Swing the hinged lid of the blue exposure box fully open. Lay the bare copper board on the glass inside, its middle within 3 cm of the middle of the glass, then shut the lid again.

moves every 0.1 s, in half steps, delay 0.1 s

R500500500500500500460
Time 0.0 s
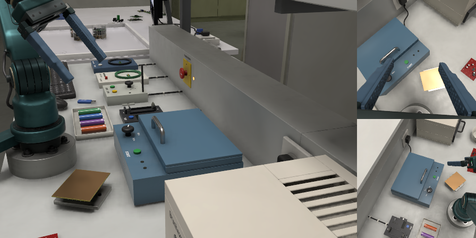C523 R458544419561577483452519414080

R505504504494490501460
R512510507486476502465
R522520515476458501500
R528528519468442502500
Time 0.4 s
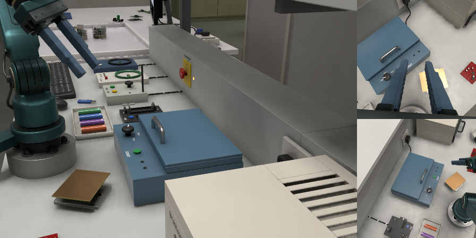C523 R459545420562577484459515410030

R533532523461432505500
R536534526458426505500
R536534526456424504500
R536536526456424504500
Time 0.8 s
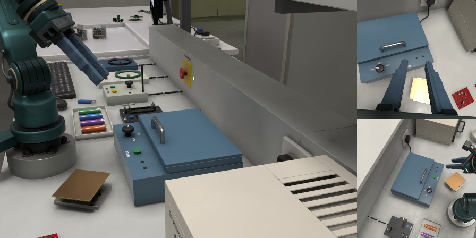C523 R465551424565576492497493400030

R534536524456424504500
R533536526456424504500
R533536526458424502500
R533536526458424502500
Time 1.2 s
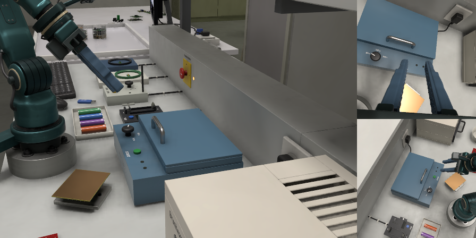C523 R470557428564577502540469414030

R533536526456424504500
R531536525456424504500
R531536525456424504500
R533538523456426504500
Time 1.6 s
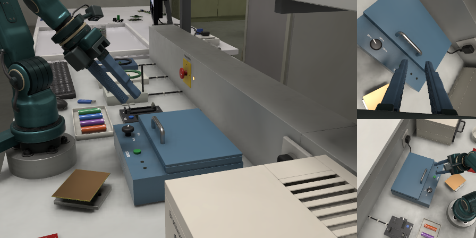C523 R476563432560580510572453449030

R533538523456424504500
R531538522458424502500
R528534519462430503500
R523528516468440502500
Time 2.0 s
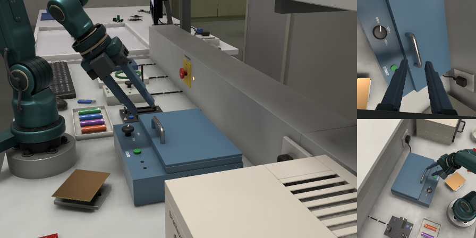C523 R482570436552584514585448498030

R516520512476458501500
R509510507
hold
hold
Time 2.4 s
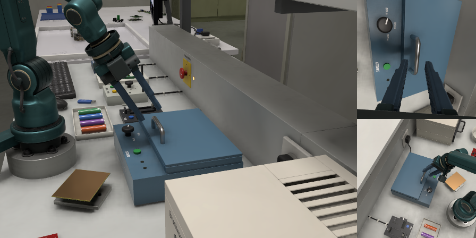C523 R484573438548587515583450525030

hold
R504510501
R512520501
R518534504
R523540506
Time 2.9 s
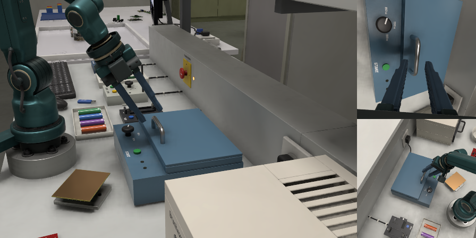C523 R485574438548587515583450525030

R522540507
R518534506
R510522503
hold
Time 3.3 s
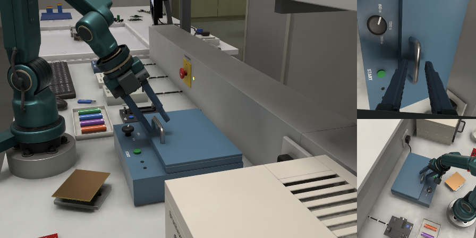C523 R489581439548587515583450525030

hold
hold
R500500500500500500496
hold
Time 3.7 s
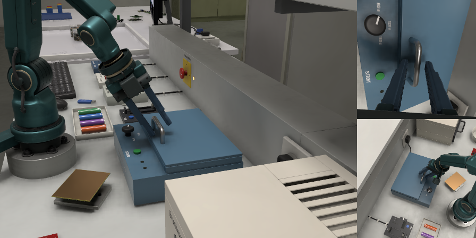C523 R489582439548587515583450525030

R500500500500500500496
hold
R500500500500500500496
hold
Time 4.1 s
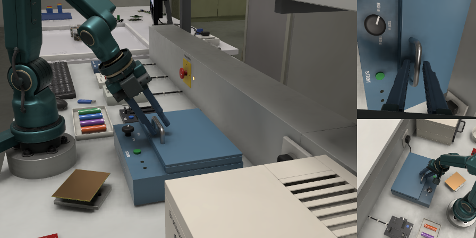C523 R489582439548587515583450525022

R500500500500500500496
hold
R500500500500500500496
hold
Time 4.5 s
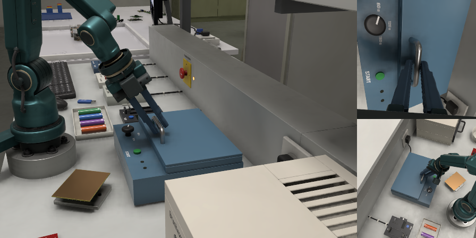C523 R489582439548587515583450525014

R500500500500500500497
hold
R500498500
R506486502
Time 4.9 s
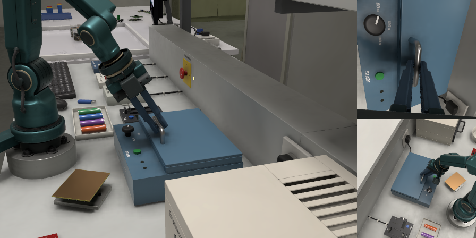C523 R489582439548586515583450525010

R512470504
R524446509
R537430511500500497500
R550424517
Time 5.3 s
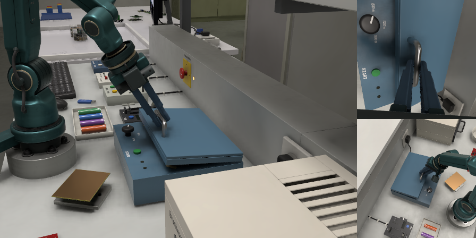C523 R491578440547587514583451525010

R561424520501498493500
R571428523
R580436525
R581448526502498494500
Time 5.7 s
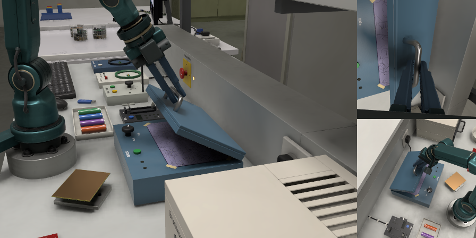C523 R500565443548586514583450524010

R580458525
R567470522
R553480516501498496508
R533488510
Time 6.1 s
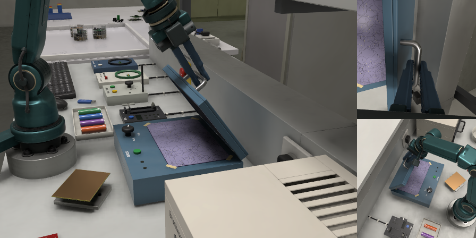C523 R512558446549586515582448524013

R513492506
R493476499
R475456493501500496500
R448442485501500493500
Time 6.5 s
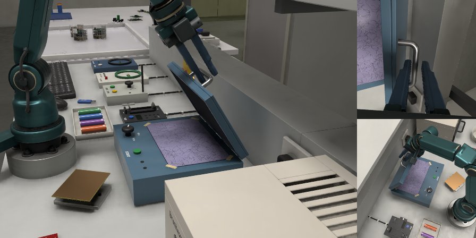C523 R514555447550585515581447524018

R428450479501500493500
R410488472503500490500
R407532473504500488500
R432570480506500487500
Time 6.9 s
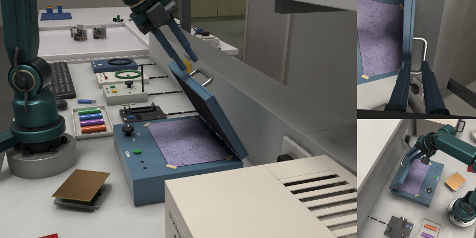C523 R502549444555582516578442524018

R465586490504500488500
R501580498502500491500
R523560506
R540526511501500496500
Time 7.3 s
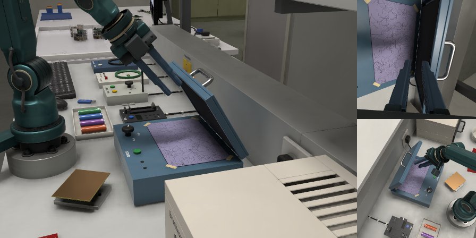C523 R497561442561577519574437522018

R547498514
R559478516502500494500
R569474519502500494500
R577478522502502491500
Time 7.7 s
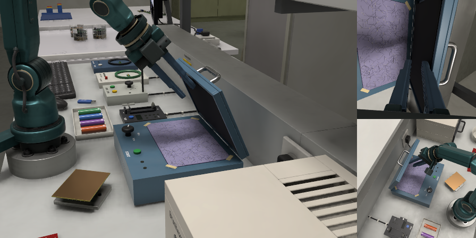C523 R505562444562576519572435522018

R577484522502502491500
R566490519
R553496516502500494500
R539498512
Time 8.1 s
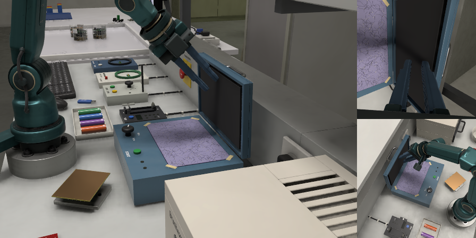C523 R517560448565573519570432521018

R527498508501500496500
hold
hold
hold
R488500493494484498500
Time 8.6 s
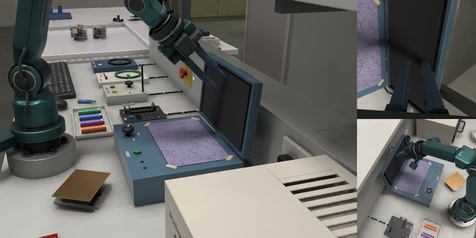C523 R521560449566572520569431521017

R466500486487466497500
R437500473478446498500
R416502467473432499540
R407506463469424501540
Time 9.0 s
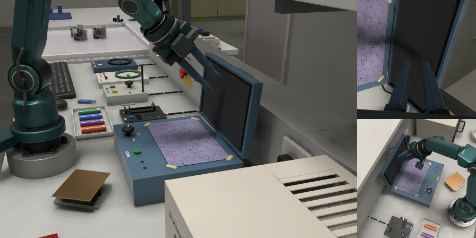C523 R516560447563573525564432535018

R406512461467420500540
R410518462466420501522
R416522462466420501500
R418526461466420501500
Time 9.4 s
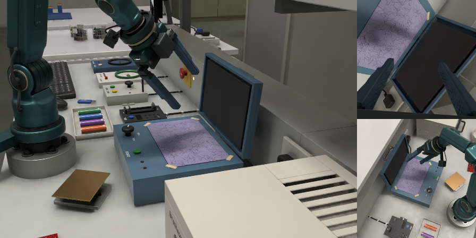C523 R501561440550579536540442571080

R418528459466420501500
R419530457466420501500
R419530457465420503500
R421530455465420503500
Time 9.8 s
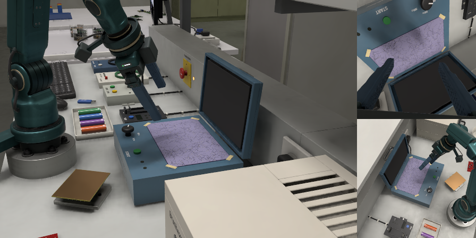C523 R487566434532586539501458591080

R421528455466420501500
R425528453466420501500
R425528453466420501500
R429528454466420501500
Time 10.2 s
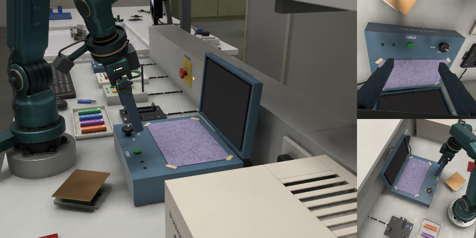C523 R474571426515594532459477588080

R435528456466420501500
R443530460466420501500
R446536462466422501500
R446554462470430502500
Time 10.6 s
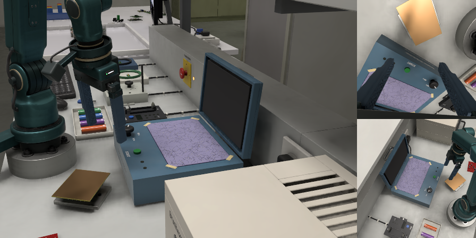C523 R463575419503599517423492563080

R447574464474440500500
R457584471479452501500
R470576479484462500500
R483550489489476501500
